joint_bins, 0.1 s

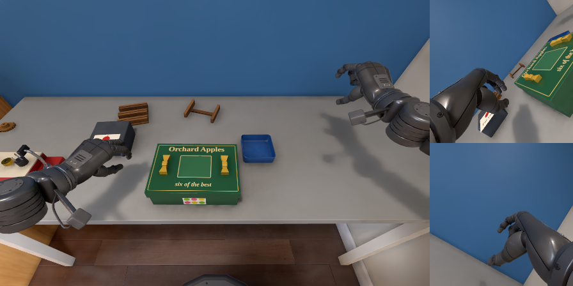R joints 60 75 -63 108 -11 -25 93, 599 -360 262, 78 8 -62, 62 6 79, 46, tips 15 -7 124, 21 68 125, 5 41 64, -10 38 59, -22 37 54. L joints 13 87 -36 138 -4 -27 74, 411 247 143, 52 -14 -84, -73 43 -53, 18, tips 15 -30 125, 24 -63 126, 6 -63 125, -10 -40 66, -21 -39 59. Torso joints 284. Base. Head 0 46. Camera 94 0 572, 66 0 -75, 0 -100 0

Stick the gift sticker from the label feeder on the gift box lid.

128 128 128 128 128 128 128 122 128 128 128 128 128 128 128 128 128 128 128 128 128 128 128 123 134 122 128 92 117 162 48 128 128 128 128 128 128 128 128 128 128 128 128 128 128 128 128 128 128 128 128 128
